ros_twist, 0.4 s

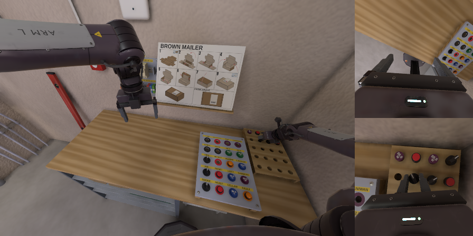R 514 -671 84, 49 -10 -87, -21 -98 0, 27. L 514 65 400, 0 0 -100, 0 -100 0, 110. Base. Camera 138 -19 734, 71 -13 -69, -18 -98 0

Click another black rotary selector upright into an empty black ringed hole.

right_twist: {linear: {x: -0.009, y: 0.091, z: 0.099}, angular: {x: 0.00, y: 0.00, z: -0.11}}
right_gripper: {position: 0.000}
left_twist: {linear: {x: -0.001, y: 0.000, z: 0.000}, angular: {x: 0.00, y: 0.00, z: 0.00}}
left_gripper: {position: 0.110}
cmd_vel: {linear: {x: 0.000, y: 0.000}, angular: {z: 0.000}}
